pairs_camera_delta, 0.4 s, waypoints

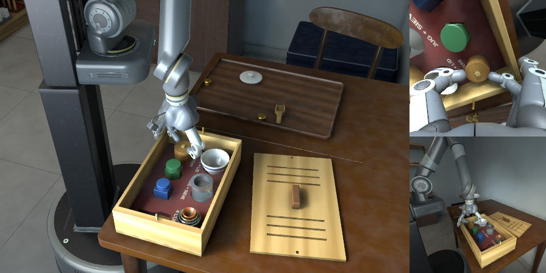R -60 27 1321, 6 72 69, -62 -51 59, 44, tips 0 -36 159, 30 95 176, 0 32 160, -30 95 176. Base. Camera 936, 1 -77 -64

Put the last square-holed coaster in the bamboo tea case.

position x=+0 y=+0 z=+0 grip=+5 thumb thumb_x=+0 thumb_y=-2 thumb_z=+4 index index_x=+0 index_y=+0 index_z=+0 middle middle_x=+0 middle_y=+3 middle_z=+1 ring ring_x=+0 ring_y=+0 ring_z=+0 | base forward=+0 left=+0 turn_left=+0.0
